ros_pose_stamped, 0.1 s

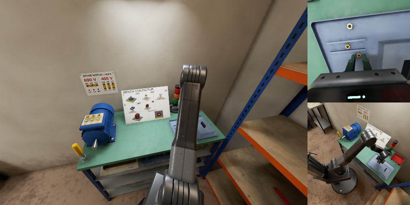R 600 17 35, 0 0 -100, 55 -83 0, 21. Base. Camera -87 33 739, 75 31 -59, 38 -93 0
pose: {position: {x: 0.6004, y: 0.0165, z: 0.0354}, orientation: {x: -0.957, y: -0.289, z: -0.001, w: 0.001}}
gripper: {position: 0.0207}
base: {forward: 0.0000, left: 0.0000, turn_left: 0.000}

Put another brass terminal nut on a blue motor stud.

pose: {position: {x: 0.6004, y: 0.0164, z: 0.0246}, orientation: {x: -0.957, y: -0.289, z: -0.001, w: 0.001}}
base: {forward: 0.0000, left: -0.0001, turn_left: 0.000}
